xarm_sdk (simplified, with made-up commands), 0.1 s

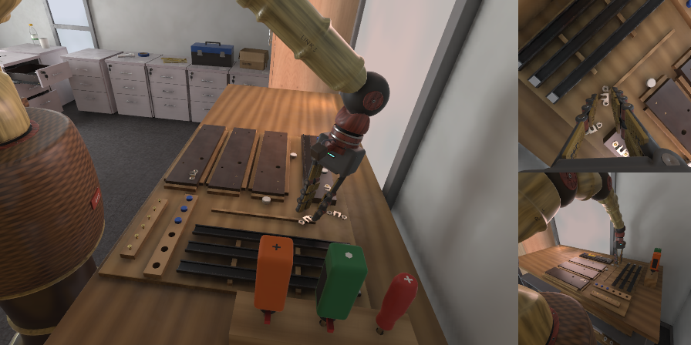R 728 -150 62, -22 -2 -98, -54 83 11, 28. Base. Camera 494 -615 487, 18 81 -55, 98 -17 6
arm.set_servo_cartesian([728.4, -150.3, 61.8, 173.8, -11.0, -145.9])
arm.set_gripper_position(177)
base.move(0.0, 0.0, 0.0)

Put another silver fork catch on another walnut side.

arm.set_servo_cartesian([728.6, -149.8, 56.8, 174.3, -10.6, -145.9])
